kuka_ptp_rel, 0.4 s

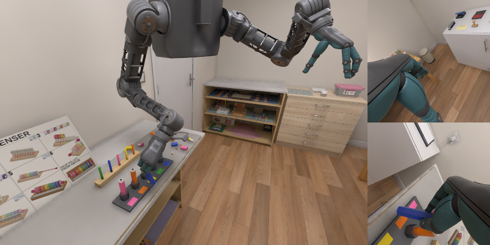R joints -31 10 -5 116 -40 -86 54, 251 -387 124, -35 -31 -88, 65 -76 1, 6, tips 16 31 125, 16 60 125, 7 45 63, -10 42 56. L joints 50 39 -42 118 38 -98 49, 543 168 478, 0 0 -100, -100 0 0, 96, tips 15 12 123, 21 -106 124, 4 -106 125, -13 -107 122. Torso joints 727. Base. Camera 749 -541 570, -75 50 -43, 56 83 -1

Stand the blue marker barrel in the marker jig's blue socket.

R: PTP_REL {A1 -0.11, A2 -6.07, A3 -14.51, A4 -3.76, A5 -18.95, A6 -14.46, A7 -3.15}
R: GRIP(0.5)
